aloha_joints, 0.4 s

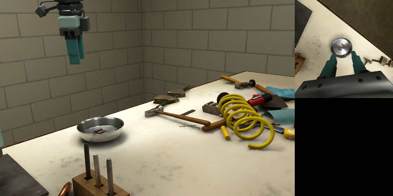R joints -53 23 2 118 8 32 49, 232 341 1161, -1 15 -99, 0 99 15, 44. Camera 449 -458 1264, -2 96 -28, 100 1 -3
[-0.930, 0.402, 0.042, 2.061, 0.142, 0.562, 0.852, 0.46]

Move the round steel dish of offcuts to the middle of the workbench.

[-0.579, 0.516, 0.214, 2.223, 0.284, 0.256, 0.486, 0.46]
